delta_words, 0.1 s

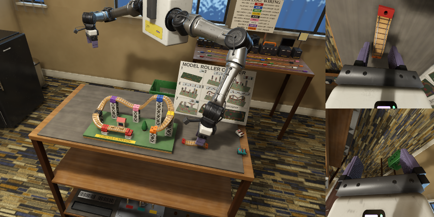R -469 574 1553, 0 100 0, -55 0 83, 94. L 224 729 779, -17 98 3, 18 0 98, 48. Base. Camera 782, 4 58 81, 100 -6 0

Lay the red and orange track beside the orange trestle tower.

L down 7 near 1 cw 1 tipright 1 B500500500
